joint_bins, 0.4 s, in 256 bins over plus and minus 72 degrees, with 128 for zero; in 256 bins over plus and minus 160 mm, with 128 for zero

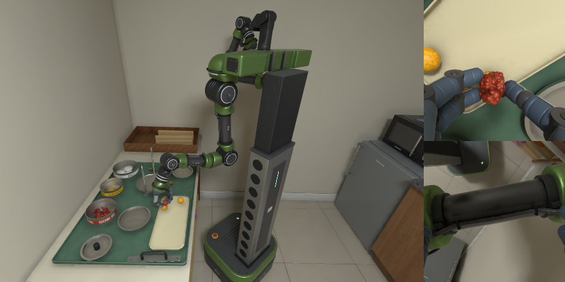R joints -5 80 125 -4 115 2, 276 -197 1513, 0 0 -100, 100 0 0, 126, tips 0 -75 146, 12 74 147, -12 74 147. L joints 80 -15 122 -10 -74 -164, 125 545 905, 1 -9 -100, -11 99 -9, 19, tips 0 17 146, 12 -19 147, -12 -19 147. Torso joints 699. Base. Camera -605 895 1697, 65 -59 -48, -66 -75 3

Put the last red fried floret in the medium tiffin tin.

128 128 128 128 128 128 255 128 128 128 128 128 128 128 128 128 121 152 106 126 129 130 9 128 128 128 128 128 128 128 128 128 128 128 128 128
